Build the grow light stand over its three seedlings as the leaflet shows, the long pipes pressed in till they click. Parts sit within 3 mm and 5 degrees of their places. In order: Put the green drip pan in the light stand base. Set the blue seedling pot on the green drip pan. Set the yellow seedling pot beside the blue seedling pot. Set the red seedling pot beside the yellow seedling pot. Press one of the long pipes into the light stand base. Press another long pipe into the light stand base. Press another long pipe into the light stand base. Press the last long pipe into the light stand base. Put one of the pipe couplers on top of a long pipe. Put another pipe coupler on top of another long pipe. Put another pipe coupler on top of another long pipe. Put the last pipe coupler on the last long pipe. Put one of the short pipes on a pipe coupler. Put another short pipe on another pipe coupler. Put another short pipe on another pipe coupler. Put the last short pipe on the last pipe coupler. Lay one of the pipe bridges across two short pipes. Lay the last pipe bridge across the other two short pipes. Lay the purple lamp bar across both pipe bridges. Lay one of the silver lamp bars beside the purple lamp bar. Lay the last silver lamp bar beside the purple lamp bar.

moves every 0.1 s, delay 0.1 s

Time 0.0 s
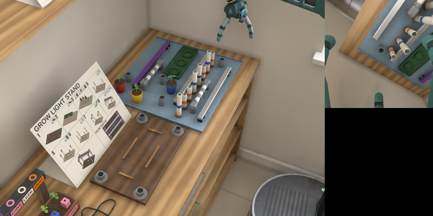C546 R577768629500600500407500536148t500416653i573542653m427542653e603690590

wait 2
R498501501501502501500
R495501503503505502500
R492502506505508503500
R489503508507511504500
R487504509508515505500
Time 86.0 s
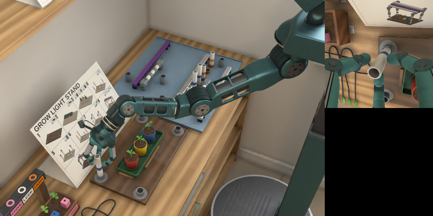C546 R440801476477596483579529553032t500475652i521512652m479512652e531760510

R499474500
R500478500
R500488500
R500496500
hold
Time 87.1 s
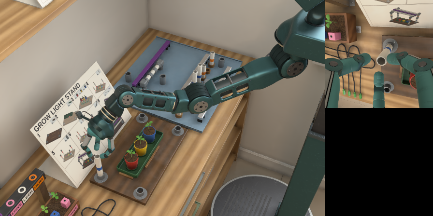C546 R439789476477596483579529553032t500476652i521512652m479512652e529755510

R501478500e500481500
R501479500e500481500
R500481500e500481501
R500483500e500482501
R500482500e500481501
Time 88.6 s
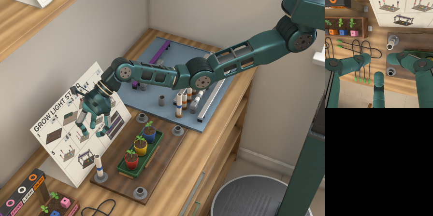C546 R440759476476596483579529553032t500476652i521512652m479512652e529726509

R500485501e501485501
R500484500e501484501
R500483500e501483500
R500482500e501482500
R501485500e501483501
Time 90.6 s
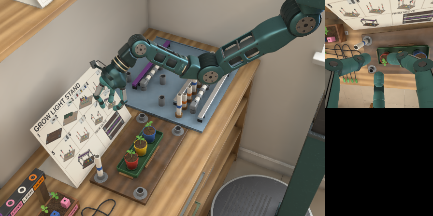C546 R453757506480597489587523543032t500476652i521512652m479512652e539733522

R529519543501507496500
R530519541501507496500
R532519540502507496500
R534519538502507496500
R536520537502507496500
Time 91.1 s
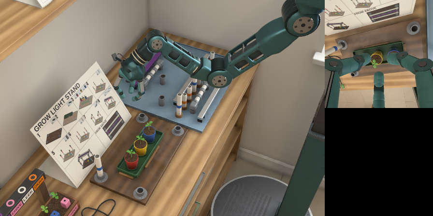C546 R469767528485599494593516532032t500476652i521512652m479512652e550745531

R537520535501506496500
R537520534501507496500
R539520532501507496500
R541520530501507495500
R542520527501507495500
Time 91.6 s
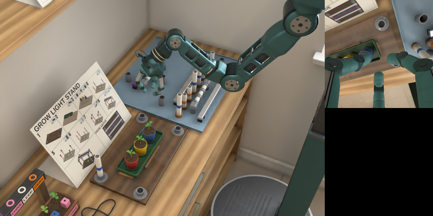C546 R489778545490599497597510520032t500476652i521512652m479512652e565756537

R541521525501507496500
R540520522501507496500
R538518519501507496500
R535517516501506496500
R530515512501505497500
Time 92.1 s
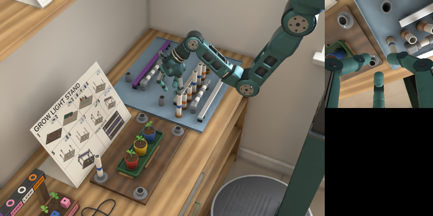C546 R510787557497600499600503508032t500476652i521512652m479512652e581763538

R519509507
R507503502500501499500
hold
hold
hold
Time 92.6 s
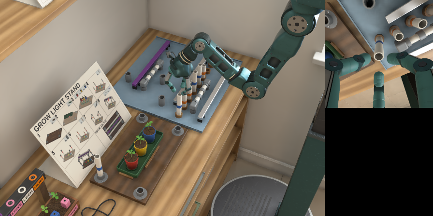C546 R517791559499600499600501504032t500476652i521512652m479512652e587765537

hold
R500505501501500499500
R499512501
R499516500
R499517500
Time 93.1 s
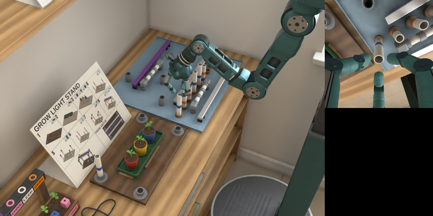C546 R516794560500600500600500505032t500476652i521512652m479512652e588765537

R500516500
R501515500
R501513500
R500512500
R500510500
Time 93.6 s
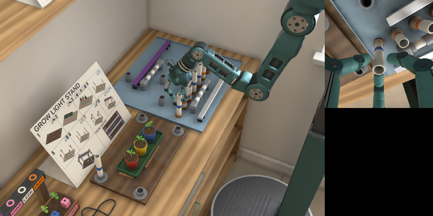C546 R516801560500600500600500505032t500476652i521512652m479512652e590766535

R500508500
hold
hold
hold
Rt500505500i496498500m504498500
R500500500
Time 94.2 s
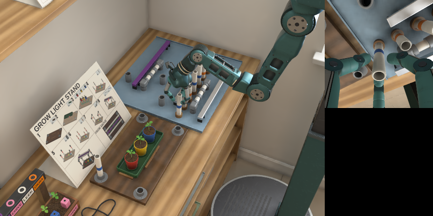C546 R516804560500600500600500504032t500476652i521512652m479512652e591766535

Rt500505500i496498500
Rt500505500i496498500m504498500
Rt500505500i496498500m504498500
Rt500505500i496498500m504498500
Rt500501500i499500500m501500500
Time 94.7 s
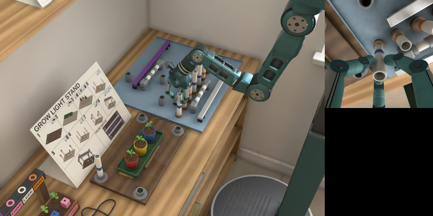C546 R516804560500600500600500504019t500484653i516509653m484509653e591766535

Rt500506497i492495496m508496496
Rt500512493i485491491m515491491
Rt500516491i480488487m520488487
R500498500m519489488
R500494500
R500489500
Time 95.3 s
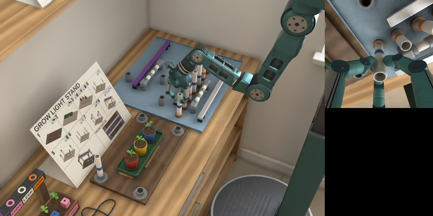C546 R516804560500600500600500504015t500486652i514508652m486508651e591766535

R500487500
R500485500
R500483500
R500485500
R500492500
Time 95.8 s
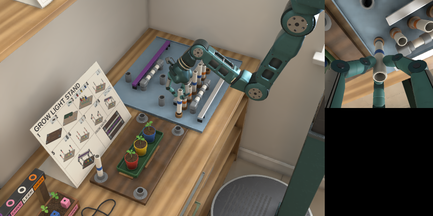C546 R516797560500600500600500504015t500486652i514508652m486508651e589766536

hold
R500500500
hold
R499495494500498500500
R497487482500496500500
R494483470500493500500
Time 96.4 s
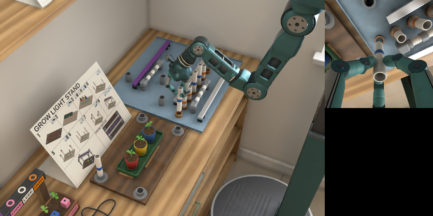C546 R516794558500600500600500506015t500486652i514508652m486508651e588765536

R492486460500490500500
R489490453500488500500
R485493451500487500500
R482494450500486499500
R480496450500487499500
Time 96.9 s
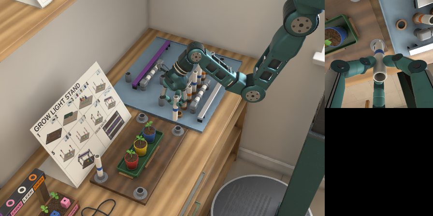C546 R510788536500600501597500525015t500486652i514508652m486508651e584765532

R478497450499488500500
R477499451499488500500
R477499451499489500500
R476500450500489501500
R476501450500490501500
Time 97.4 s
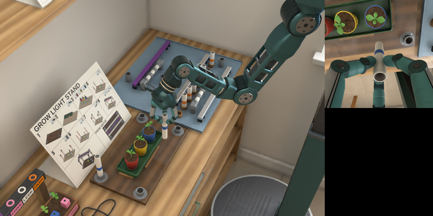C546 R499787511501600501589499545015t500486652i514508652m486508651e573761525

R477501450499491500500
R478501451499491500500
R478502451499491500500
R479502451500492501500
R480502451500493501500
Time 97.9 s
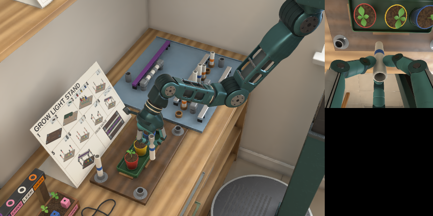C546 R487788485501600501580498559015t500486652i514508652m486508651e561753514

R482504452499493501500
R484505455499494500500
R487506459499494500500
R489508464500495501500
R492508475500497501500t500514493i481490489m519490489
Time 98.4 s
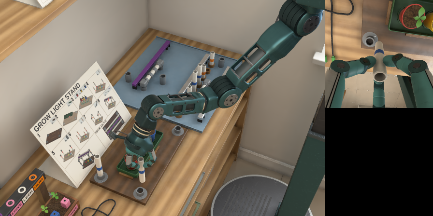C546 R479791462502600501573498568015t500486652i514508652m486508651e551741502

R496504489i481490489m519490489
Ri480490488m519490488
Ri480490488m519490488
Ri480490489m519490489
Ri480490489m519490489
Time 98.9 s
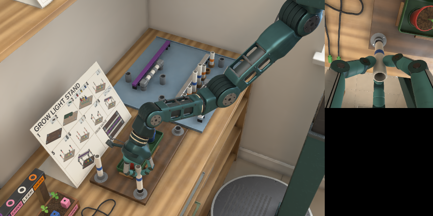C546 R477792457501600502572498569015t500486652i514508652m486508651e548736498

R500501500i480490489m519490489
R500503500499500500500i480490488m519490489
R501504500i480490488m519490489
R501505500i480490488m519490489
R501505500499500501500i480490488m519490489
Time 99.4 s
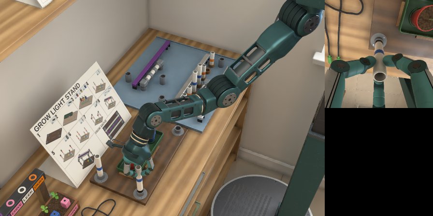C546 R477793457501600501572499569015t500486652i514508652m486508651e549737498

R500505500i480490488m519490489
R500506500i480490488m519490489
R500505500i480491488m519490489
R500505500i480491488m519490489
R500506500i480491488m519490489
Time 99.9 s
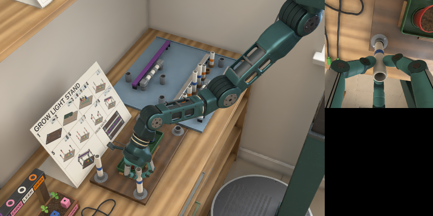C546 R477796457500600500572500569015t500486652i514508652m486508651e549738499

R500506500i480491488m519490489
R500505500i480491488m519490489
R500505500i480491488m519490489
R500505500i480491488m519490489
R500505500i480491488m519490489
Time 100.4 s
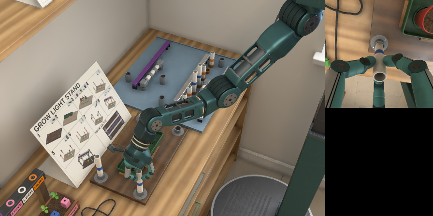C546 R477799457500600500572500569015t500486652i514508652m486508651e549738498

R500505500i480491488m519490489
R500505500i480491488m519490489
R500503500i480491488m519490489
Ri480491488m519490489
Ri480491488m519490489
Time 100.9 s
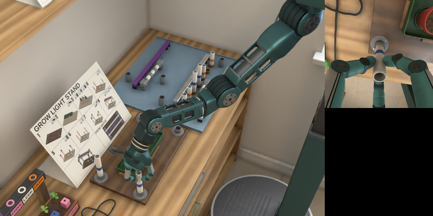C546 R477801457500600500572500569015t500486652i514508652m486508651e549737498

Ri480491488m519490489
Rt500518490i475488484m525487484
Rt500531479i462480466m538479466
R501503500t500539467i454475447m546475448
R501506500t500539467i454475447
R501510501i454475447m546475448
R501513501i454475448m545475448
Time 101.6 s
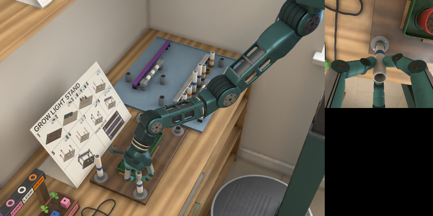C546 R477801457499600500572501569013t500487651i514508651m486508650e549737498

R502516501i454475448m545475449
R502516501i454475448m545475449
hold
R502515501
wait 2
R502510501
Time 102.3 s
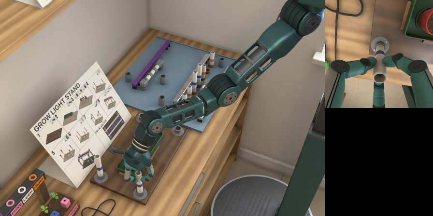C546 R477802457498600499572502569013t500488650i514508650m486508650e548736498

R502506501
R501501501
R501497501
R501496501
hold
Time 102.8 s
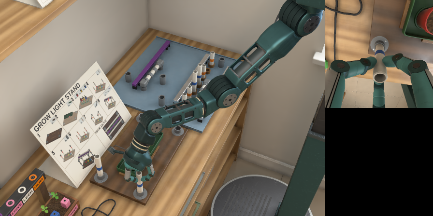C546 R477802457500600500572500570013t500487650i514508650m486508650e549738498

hold
R501499501
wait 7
Rt500537469i456475452m544475452
Rt500520488i474485482m526485482
Rt500499500i499500500m501500500
Ri501500500m499500500
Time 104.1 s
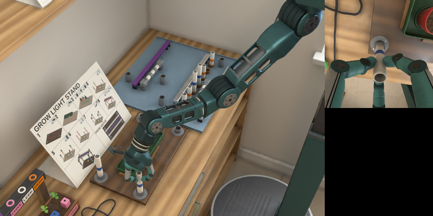C546 R477801457500600500572500569013t500487650i514508651m486508651e549738499

R500500500t500499500
R500501500t500499499i501500499m499500499
Rt500498499i502501499m498501499
Rt500493500i505503500m495503500
Rt500492501i506503501m494503501
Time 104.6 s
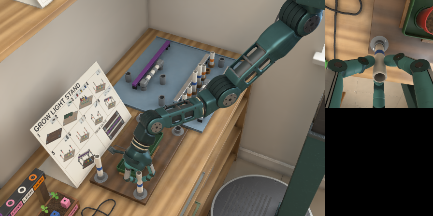C546 R477801457500600500572500569020t500483651i516509651m484510651e549737498

Ri504502502m496502502
Rt500497501
R500494500
R500484500
R499476502
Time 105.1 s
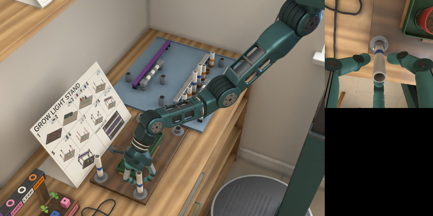C546 R477801457500600500572500569033t500475652i521512653m478512653e549738498

R498472505
R495476519500502500500
R490484536500504500500
R489492550500506499500
R489495555500506499500
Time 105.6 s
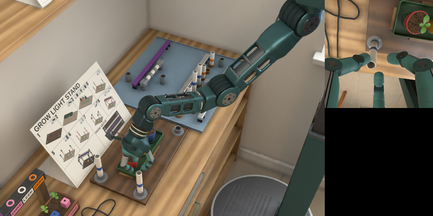C546 R475789464499600500574501568033t500475652i521512653m478512653e549739502

R491497557500506500500
R493498556500507500500
R496498556500507500500
R499498556500507500500
R501498557501506500500
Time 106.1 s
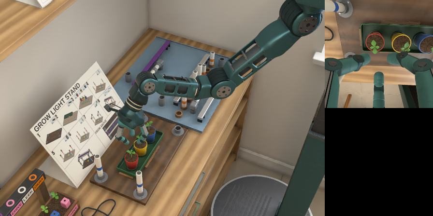C546 R471787493500600499581501558033t500475652i521512653m478512653e549743516

R503498557501506499500
R506498556500507499500
R508499556500507500500
R511500555500507500500
R513499554500507500500
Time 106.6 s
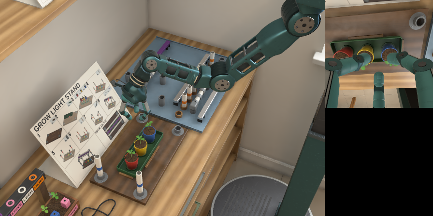C546 R473787522500600499588501548033t500475652i521512653m478512653e552747529

R516500554501507500500
R518500554501507500500
R521500552500507499500
R523500551500507499500
R526500550500507500500
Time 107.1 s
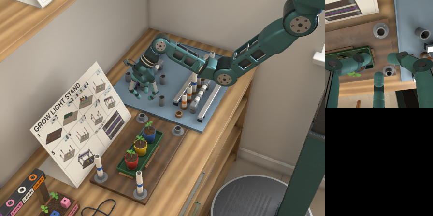C546 R482786550500600499593501537033t500475652i521512653m478512653e559751541

R528500549501508500500
R530500547501508500500
R533501546500508499500
R535501544500507499500
R537501542500507499500
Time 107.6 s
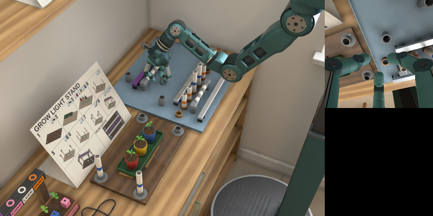C546 R497787575499600499597501524033t500475652i521512653m478512653e567754550

R539502539500508500500
R541502538501508500500
R543503535501508499500
R544502533500508499500
R544503529500508500500
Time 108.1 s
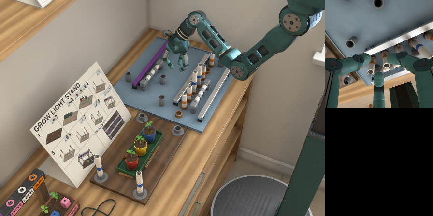C546 R517787595499600500599501510033t500475652i521512653m478512653e578758556

R543504526500507500500
R540507521500507499500
R535508517500506499500
R524507510500504499500
R510503505
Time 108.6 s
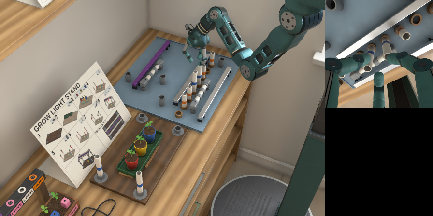C546 R539790607499600499600500498033t500475652i521512653m478512653e589760557

R502501501
hold
hold
hold
R499506500501500500500
